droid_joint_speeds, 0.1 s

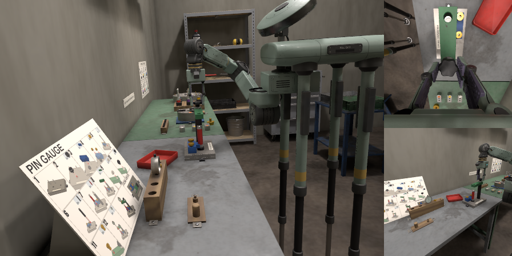R joints 80 113 -50 118 -48 109 -41, 524 -59 231, 0 0 -100, 100 9 0, 39. Torso joints 604. Base. Camera 452 1287 446, 8 -97 -25, -100 -6 -7

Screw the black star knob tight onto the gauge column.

[-0.01, 0.00, 0.00, -0.01, 0.00, 0.01, 2.26, 0.75, -0.003, 0.000, 0.000, 0.00]
